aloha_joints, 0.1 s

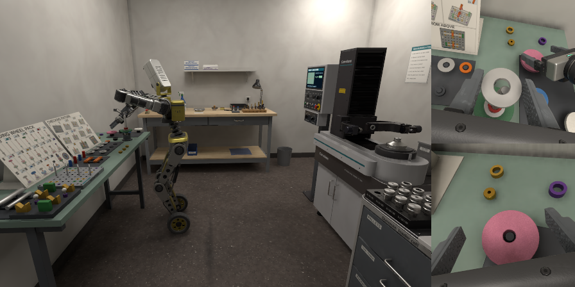R joints 99 57 -117 114 -143 40 70, 544 -197 67, 73 23 -65, 30 -95 0, 104. L joints 109 13 -85 127 -119 96 100, 386 -37 231, 75 -17 -64, -22 -97 0, 50. Torso joints 406. Base. Camera -49 2057 501, -16 -95 -27, -99 17 0
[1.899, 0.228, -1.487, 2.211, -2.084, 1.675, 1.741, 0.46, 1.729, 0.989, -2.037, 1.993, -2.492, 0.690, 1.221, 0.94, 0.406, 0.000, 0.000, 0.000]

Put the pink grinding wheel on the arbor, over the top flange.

[1.893, 0.190, -1.498, 2.194, -2.095, 1.685, 1.766, 0.36, 1.716, 0.987, -2.032, 1.983, -2.508, 0.681, 1.230, 0.94, 0.406, 0.000, 0.000, 0.000]
